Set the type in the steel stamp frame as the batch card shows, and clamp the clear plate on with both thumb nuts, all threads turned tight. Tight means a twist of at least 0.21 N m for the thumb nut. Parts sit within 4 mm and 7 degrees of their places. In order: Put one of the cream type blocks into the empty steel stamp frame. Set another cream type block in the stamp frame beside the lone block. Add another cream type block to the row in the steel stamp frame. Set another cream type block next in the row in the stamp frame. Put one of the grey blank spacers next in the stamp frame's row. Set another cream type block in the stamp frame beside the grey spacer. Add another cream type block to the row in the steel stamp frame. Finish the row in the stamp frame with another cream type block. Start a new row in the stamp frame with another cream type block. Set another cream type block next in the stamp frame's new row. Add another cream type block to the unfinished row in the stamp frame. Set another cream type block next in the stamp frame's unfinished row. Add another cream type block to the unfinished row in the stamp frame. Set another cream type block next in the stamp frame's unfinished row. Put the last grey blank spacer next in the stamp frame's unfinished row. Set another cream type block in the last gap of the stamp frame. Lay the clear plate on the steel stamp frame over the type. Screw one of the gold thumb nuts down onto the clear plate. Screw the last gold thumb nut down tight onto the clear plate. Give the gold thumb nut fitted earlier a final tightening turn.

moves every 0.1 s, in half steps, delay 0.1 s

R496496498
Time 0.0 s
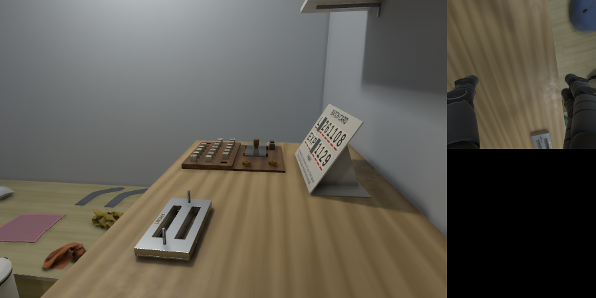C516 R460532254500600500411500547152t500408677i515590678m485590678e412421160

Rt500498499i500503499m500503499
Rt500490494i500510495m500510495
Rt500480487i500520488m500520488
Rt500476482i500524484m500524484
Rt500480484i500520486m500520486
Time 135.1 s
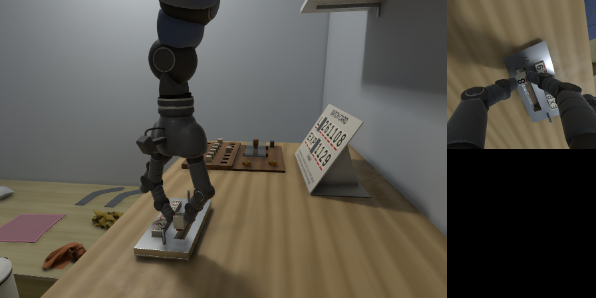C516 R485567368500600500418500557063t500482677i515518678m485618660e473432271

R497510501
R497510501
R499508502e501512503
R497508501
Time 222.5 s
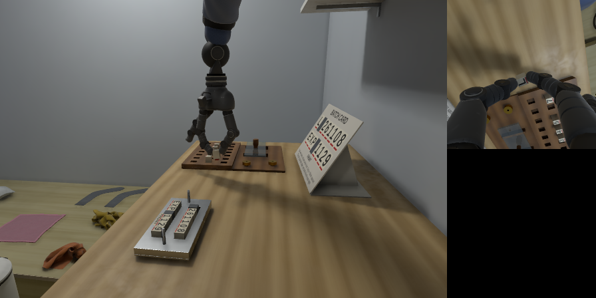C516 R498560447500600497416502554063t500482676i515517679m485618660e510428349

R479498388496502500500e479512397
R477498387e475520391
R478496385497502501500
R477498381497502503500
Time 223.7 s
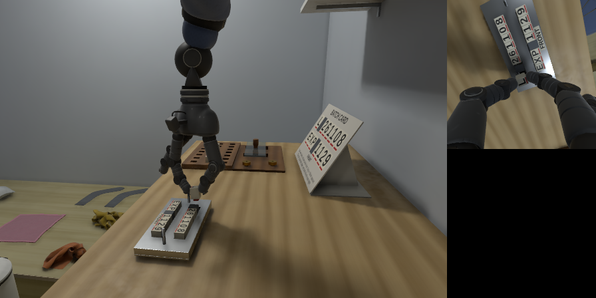C516 R489566396499600493417503556063t500482676i515517679m485618660e497430306

hold
hold
R498498499
hold
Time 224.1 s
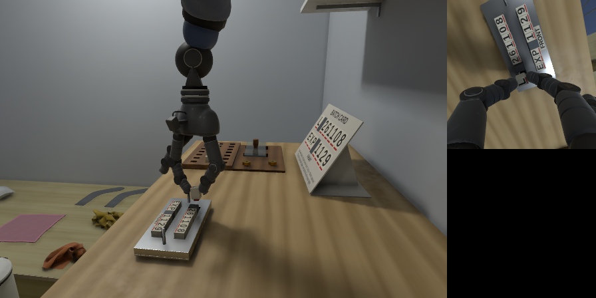C516 R489565396499600493417503556063t500482676i515517679m485618660e497430306

R497500501
R497498501
hold
hold
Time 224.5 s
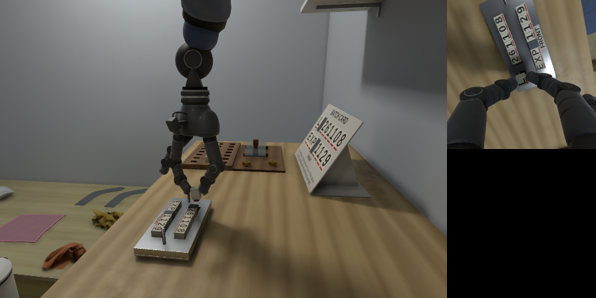C516 R489566396499600493417503556063t500482676i515517679m485618660e497430307

hold
R498496499502502505500
R501496498505502515500
R501500498504500517500
R501504498503500510500
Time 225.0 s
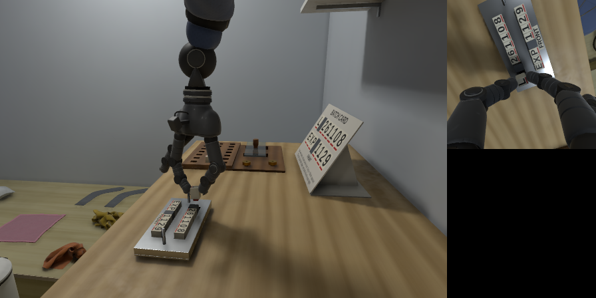C516 R489566396493600495418497557063t500482676i515517679m485618660e496430305

R498508499
R496508498
R496508498500500500500
R499508497
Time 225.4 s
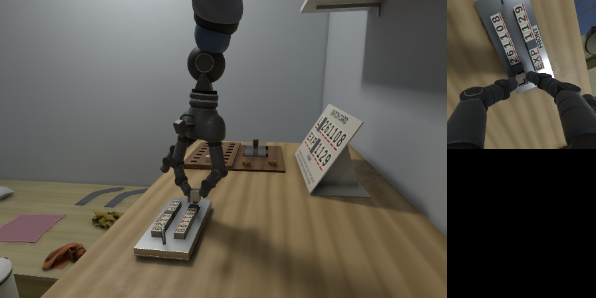C516 R489568396490599495418494556063t500482676i515517679m485618660e497430305

R497508497
R496506494
R496502494
R498498495
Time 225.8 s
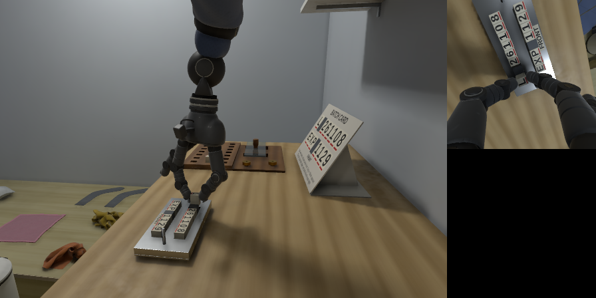C516 R489570395490599495418494556063t500482676i515517679m485618660e497430306

R498498495
R497502497
R496506498
R498506499502500501500
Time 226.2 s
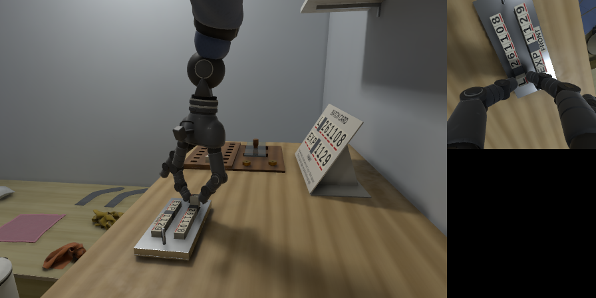C516 R489571395490599495418494556063t500482676i515517679m485618660e497429306

R498506499504500500500e494508489
R497506497507500499500
R497504497510500497500
R497504497509500499500
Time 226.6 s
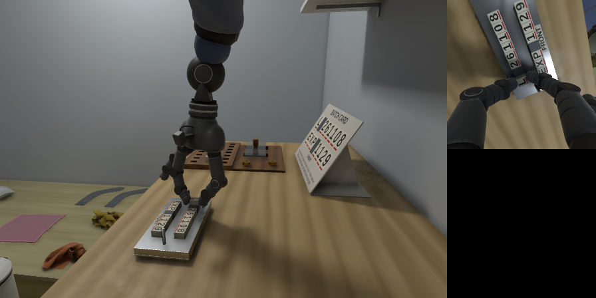C516 R489572395490600499418493556063t500482676i515517679m485618660e495431302

hold
R498500499503500499500
hold
hold
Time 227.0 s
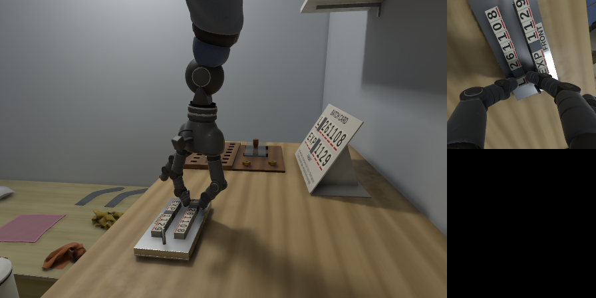C516 R489573394491600502417491556063t500482676i515517679m485618660e494431300

hold
Rt500493500i500504500
Rt500489500i500505500
Rt500490499i500507500
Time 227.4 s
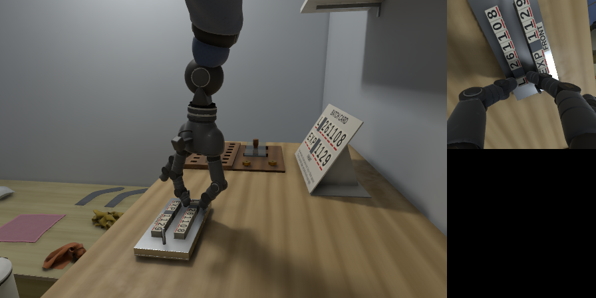C516 R489573395491600502417491556069t500477676i515519679m485618660e494431300

Rt500495500i500503500
Rt500502501i500500499
Rt500504501
hold
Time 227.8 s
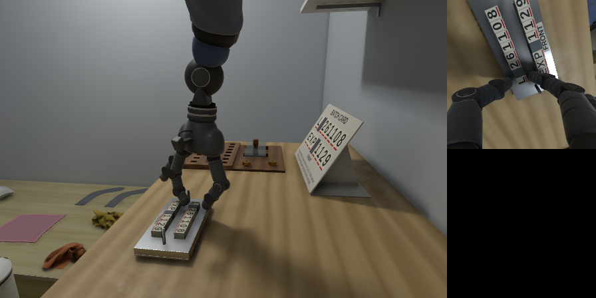C516 R489573395491600502417491556073t500474677i515522678m485618660e494431300

Ri500499500
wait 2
R498472499t500501500i500501500m500491505
R500448504m500487508e491500485
R510438530500498500500m500488508e503500508
